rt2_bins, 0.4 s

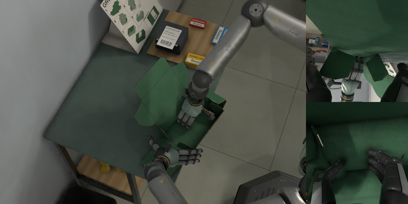R 547 -67 821, 10 0 -99, 25 97 3, 54, tips 0 -37 144, 23 34 145, 0 35 146, -23 35 146. L 556 81 831, -1 -79 -62, 100 0 -1, 126, tips 0 103 125, 23 -103 129, 0 -103 129, -23 -103 128. Base. Camera 284 731 2371, 24 -45 -86, -92 -40 -5

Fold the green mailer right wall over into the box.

0 128 128 128 128 128 128 145 128 128 128 128 130 129 128 128 128 128 128 128 138 112 127 131 129 83 0 128 127 130 128 129 130 128 130 130 128 128 128 128 128 128
